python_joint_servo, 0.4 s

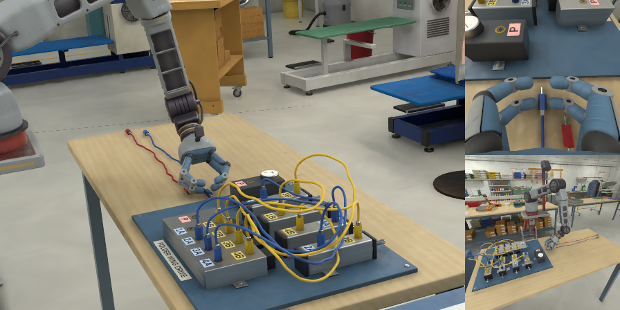R joints -22 68 100 -58 53 -105, 667 10 14, -1 -73 -68, -100 0 1, 22, tips 18 -20 130, 18 18 129, -18 17 129, -18 -18 129. Torso joints 567. Base. Camera 151 -1615 661, 32 89 -31, 93 -36 -7
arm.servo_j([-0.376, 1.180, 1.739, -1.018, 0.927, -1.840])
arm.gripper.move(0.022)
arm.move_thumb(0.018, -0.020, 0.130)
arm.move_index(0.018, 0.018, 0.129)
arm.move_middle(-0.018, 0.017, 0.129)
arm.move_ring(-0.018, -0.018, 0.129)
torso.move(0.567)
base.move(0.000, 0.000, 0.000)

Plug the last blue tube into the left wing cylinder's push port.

arm.servo_j([-0.375, 1.196, 1.729, -1.025, 0.923, -1.833])
arm.gripper.move(0.025)
arm.move_thumb(0.018, -0.021, 0.131)
arm.move_index(0.018, 0.021, 0.131)
arm.move_middle(-0.018, 0.020, 0.131)
arm.move_ring(-0.018, -0.020, 0.131)
